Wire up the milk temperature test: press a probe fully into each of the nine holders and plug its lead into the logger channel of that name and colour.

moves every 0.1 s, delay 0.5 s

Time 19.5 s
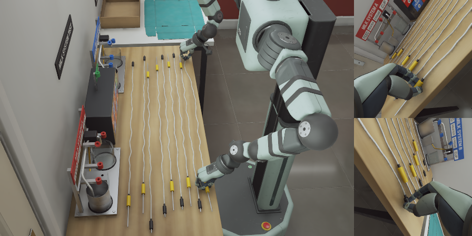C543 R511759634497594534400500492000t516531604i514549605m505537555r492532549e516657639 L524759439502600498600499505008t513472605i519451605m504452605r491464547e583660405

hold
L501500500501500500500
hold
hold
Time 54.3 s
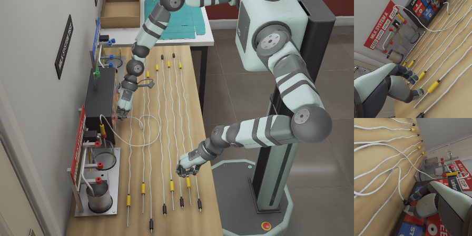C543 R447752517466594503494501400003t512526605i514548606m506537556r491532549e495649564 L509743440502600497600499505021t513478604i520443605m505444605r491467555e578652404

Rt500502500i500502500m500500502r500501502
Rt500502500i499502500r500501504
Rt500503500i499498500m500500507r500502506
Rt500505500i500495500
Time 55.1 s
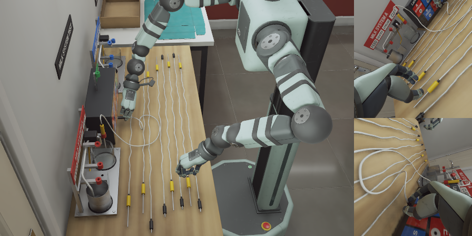C543 R450753518466594498506500400006t513525605i514551606m506536557r491532551e495650565 L509743440502600497600499505021t513478604i520443605m505444605r491467555e578652404

Rt501509496i502489495m500500497r500500498
Rt501510496
Rt501513497i502489496m500500497r500500497
Rm500500497
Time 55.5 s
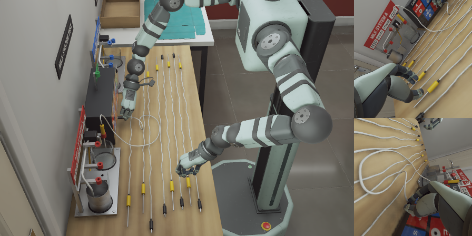C543 R450753518466594498506500400000t513530605i513548606m506536563r491534555e495650565 L509743440502600497600499505021t513478604i520443605m505444605r491467555e578652404

Rr500500498
Rm500500497r500500498
hold
Rm500500498r500498498
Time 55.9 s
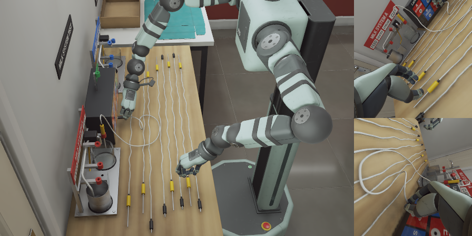C543 R450753518466594498506500400000t513530604i514544605m506537560r491534554e495650565 L509743440502600497600499505021t513478604i520443605m505444605r491467555e578652404

hold
hold
hold
hold
hold
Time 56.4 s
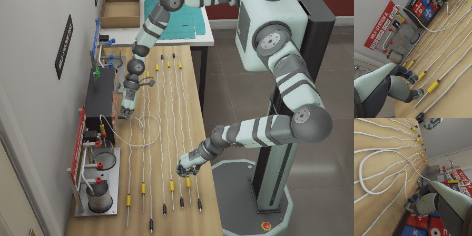C543 R450753518466594498506500400000t513532605i515545606m506537557r491534551e495650565 L509743440502600497600499505021t513478604i520443605m505444605r491467555e578652404

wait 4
R498499501
R495499501
R492499501
R489498502
R487498502500500501500
R485497503
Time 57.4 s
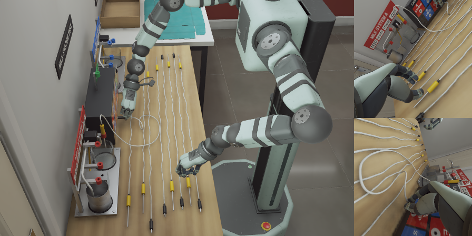C543 R450753518466594498506500400000t513532605i515545606m506537556r491532550e495650565 L509743440502600497600499505021t513478604i520443605m505444605r491467555e578652404

R485497503
R485497504
R485497504i500490497
hold
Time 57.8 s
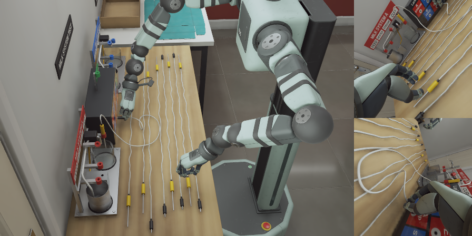C543 R449753517467594498507500400000t515532605i515545606m506537556r491532550e495652566 L510743440501600497600499505021t513478604i520443605m505444605r491467555e578652404

hold
hold
R494498504t495500499i498502499m500500505r500502506
R500498505t495497499i498506498
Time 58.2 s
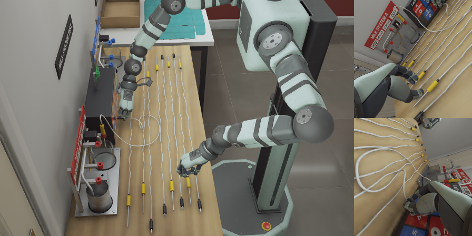C543 R448753517468595498507500400000t517532605i515545606m506537556r491532550e495654566 L510743440501600497600499505021t513478604i520443605m505444605r491467555e578652404

R502497504t495492499i497511497m500500505
R503495503t496489499i497515496m500500503
R507487503498505501500t499492500i497515497
R513480503497509500500t501497500i499507500
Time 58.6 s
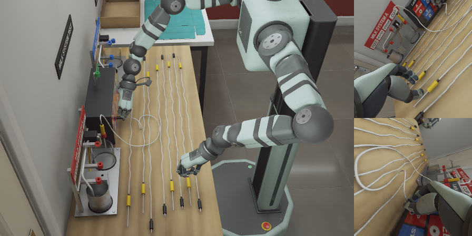C543 R447753517468595498507500400000t516532605i515545606m506537556r491532550e495654566 L510743440501600497600499505021t513478604i520443605m505444605r491467555e578652404

R516473506496513499500i500498502
R518470511494516498500i501494502
R518471524492517498500i501494501
R517475537492516497500
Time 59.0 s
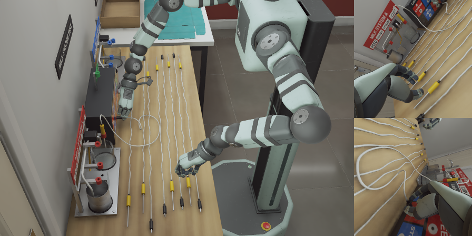C543 R448752518466594498506500400010t511524604i512557603m506536561r491534556e494650566 L509743440502600497600498505021t513478604i520443605m505444605r491467555e577652404

R517479546491515496500
R517481548491514495500e502484545
R516482550491514495500
R516481549491514496500
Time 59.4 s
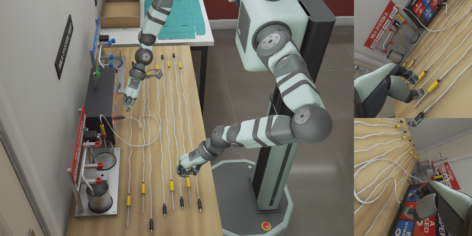C543 R455740522467594498485493401012t512522604i512559605m506536562r491534556e496636567 L510743440502600498600499505021t513478604i520443605m505444605r491467555e578652404

R517481549491514496500
R517482549492513496500
R517483550492513496500
R517485550493514496500
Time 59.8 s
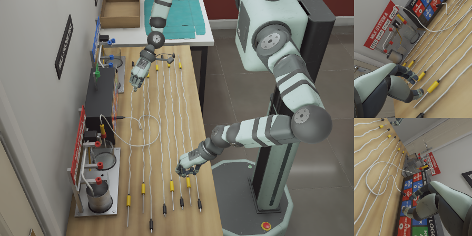C543 R462731540472596493462482409011t512522604i513556605m506536562r491534556e497625583 L509743440502600497600499505021t513478604i520443605m505444605r491467555e578652404

R517492550497515496500
R517500550501515497500
R516507549505514497500
R516512549507514497500
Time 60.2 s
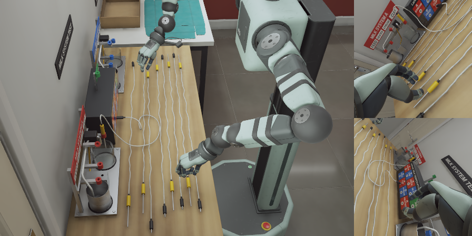C543 R469723561476596486443474422011t512522604i513556605m506536562r491534556e502619604 L509743440502600497600499505021t513478604i520443605m505444605r491467555e578652404

R516514548509515497500
R515515548510515497500
R515515548510514497500
R516515548509514497500
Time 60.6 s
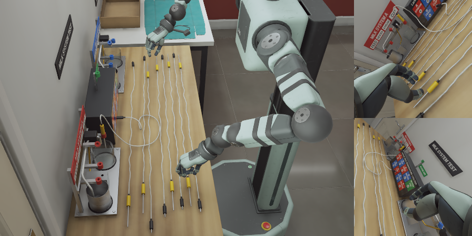C543 R476720583477597489426475438011t512522604i513556605m506536562r491534556e511616620 L509743440502600497600499505021t513478604i520443605m505444605r491467555e578652404

R516515548509515497500
R516516547509514497500
R516518546509513498500
R517520544508511498500
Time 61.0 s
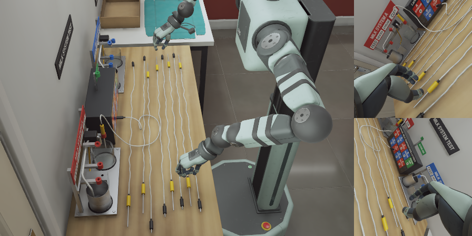C543 R482727604481598506413486453011t512522604i513556605m506536562r491534556e515617627 L509743440502600497600499505021t513478604i520443605m505444605r491467555e578652404

R517520539507509499500
R515518530505506500500
R512514521503504500500
R508509513502502500500
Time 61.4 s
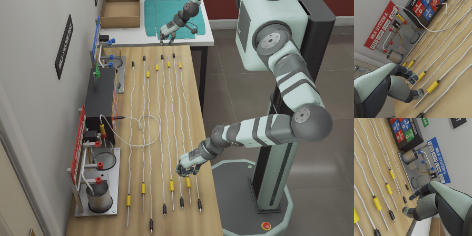C543 R489734625489597522404496471011t512522604i513556605m506536562r491534556e517620631 L509743440502600497600499505021t513478604i520443605m505444605r491467555e578652404

R505504506502501500500
R502501502
hold
hold
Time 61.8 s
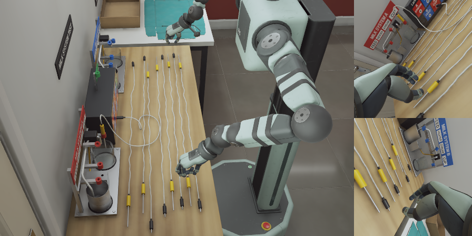C543 R495742641493595532402499482011t512522604i513556605m506536562r491534556e519628637 L509743440502600497600499505021t513478604i520443605m505444605r491467555e578652404

hold
hold
hold
R501500499
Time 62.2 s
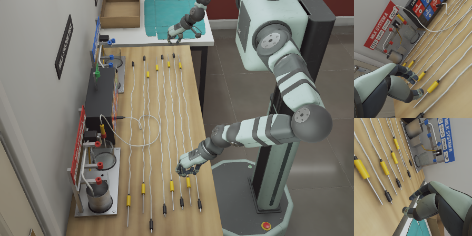C543 R497744643494594534401500484011t512522604i513556605m506536562r491534556e520631639 L509743440502600497600499505021t513478604i520443605m505444605r491467555e578652404

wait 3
R500511495500502500500 L500512504
R499523489500505500500 L500524507
R499529488500505500500 L499530508
R499529489500504501500 L499530507
R500523493500503501500 L500524505
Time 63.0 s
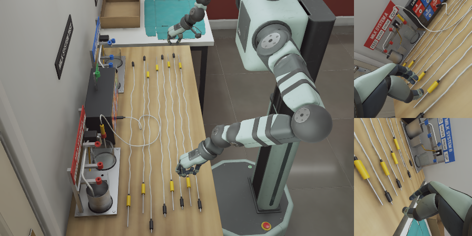C543 R497744643494594534401500484011t512522604i513556605m506536562r491534556e520632639 L509743440502600497600499505021t513478604i520443605m505444605r491467555e578652404

R501514497 L501515503
R502506499 L501507501
R502502499
hold
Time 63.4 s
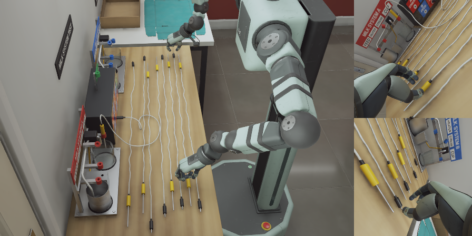C543 R496754639496594534401500489011t512522604i513556605m506536562r491534556e518639640 L509753443502600497600498505021t513478604i520443605m505444605r491467555e572657404

Lt500499500
Lt500493499i500502500m500503499
Rt501503500i500497500 Lt501486497i499506499m500506498r500500498
Lt502480494i499509498m500509497
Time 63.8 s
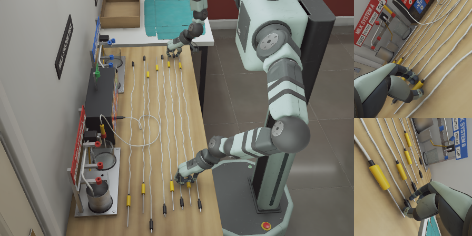C543 R496759638496594534400499491011t512523604i513556605m506536562r491534556e518647640 L508759444501600497600499505021t513478604i520444605m505444605r491467555e568662405

Ri500497500 Lt502484494i499510497m500508497r500500497
Rt501504500i500497500 Lt501487495i499509497m500508497
Ri500497500 Lr500500498
Rt501504500i500497500 Lr500500498
Rt501505500i500496500 L502500500t501487495i499509498r500500498
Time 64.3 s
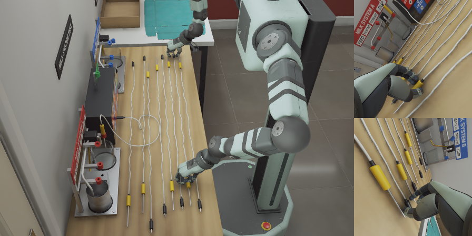C543 R496759637496594534400499491010t511523604i513556605m506536562r491534556e517647640 L508759444501600498600499505014t513472603i520445605m505446604r491467555e568662405

Rt502505500 Lr500499498
Rt502505500i501496500
Rt501500500 Lm499508497r500499498
Rt502508498i501493498r500500499
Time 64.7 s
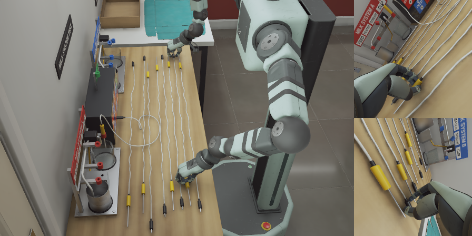C543 R496759637496594534400499491006t511525604i513552605m506536562r491534556e517647640 L508759444501600497600499505008t513468603i520447604m506448604r491467552e568662405

Rt503515494i503486494m500500498r500500497
Rt503521491i503481491m500500497 Lr500499499
hold
R502501500499500499500i501481491m500500497r500500498
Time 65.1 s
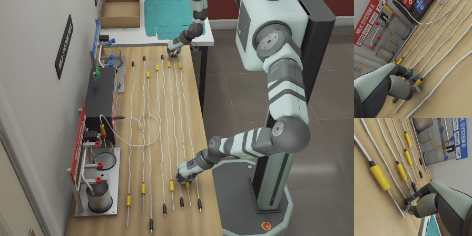C543 R496759637496594534400499491002t511528605i513550606m506536562r491534556e517647640 L508759444501600497600499505008t513468603i520448605m506448604r491466549e568662405

Rt505518493i498482492m500500497r500500498
Rt508517494r500500498
Rt509517494m500500497r500500498
Rt510518493r501498498
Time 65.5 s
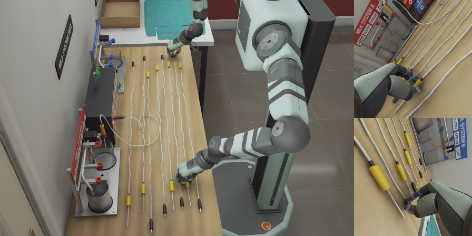C543 R496759638496594535400499491000t512530604i516548605m506536560r491534553e517647640 L508759444501600497600499505008t513468603i520448605m505449604r491465548e568662405

Ri500486494
Rt509520492
Rt508520492
hold
